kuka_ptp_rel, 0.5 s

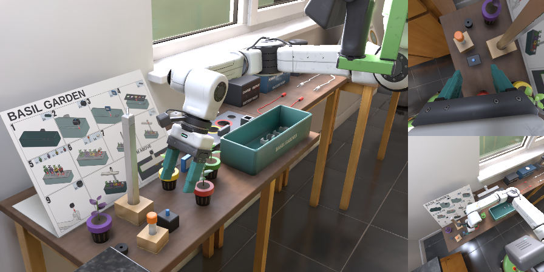R joints 27 80 -90 103 -103 69 8, 763 276 107, 15 38 -91, 93 -37 0, 66. Torso joints 348. Base. Camera 423 976 604, 33 -83 -44, -93 -38 2

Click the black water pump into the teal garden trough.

PTP_REL {A1 -1.82, A2 -2.74, A3 -1.91, A4 -3.96, A5 -0.25, A6 -2.97, A7 -7.27}
